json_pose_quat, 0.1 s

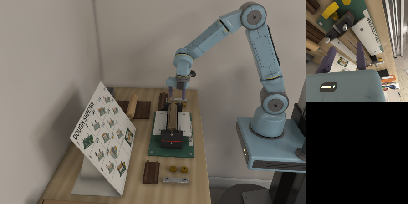R 485 -8 161, -1 -1 -100, -94 35 1, 54. Base. Camera 521 1126 783, 8 -86 -50, -100 -9 -1
{"arm": {"position": [0.485, -0.008, 0.161], "rotation": [0.008, 0.571, -0.821, 0.001], "gripper": 0.054}, "base": [0.000, 0.000, 0.000]}

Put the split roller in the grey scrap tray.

{"arm": {"position": [0.496, 0.042, 0.160], "rotation": [0.003, 0.630, -0.777, 0.001]}}
